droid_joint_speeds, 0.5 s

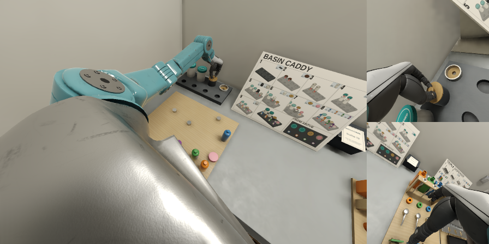R joints 26 57 0 124 53 -91 27, 461 -371 201, 1 0 -100, 100 0 1, 96, tips 15 -12 123, 21 106 124, 4 106 125. L joints 55 40 -14 52 47 -64 -16, 627 496 84, 0 0 -100, -100 1 0, 3, tips 15 -34 125, 16 -60 125, 6 -45 62. Torso joints 314. Base. Camera 106 59 538, 32 47 -82, 83 -56 0

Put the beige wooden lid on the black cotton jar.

[0.00, 0.00, 0.00, 0.00, 0.00, 0.00, 0.00, 0.00, 0.000, 0.000, 0.000, 0.000, 0.000, 0.000, 0.000, 0.000, 0.000, 0.00, 0.00, 0.00, 0.00, 0.00, 0.00, 0.00, 0.91, 0.000, 0.020, 0.004, -0.003, -0.021, 0.004, 0.000, 0.000, 0.000, 0.000, 0.000, 0.000, 0.000]
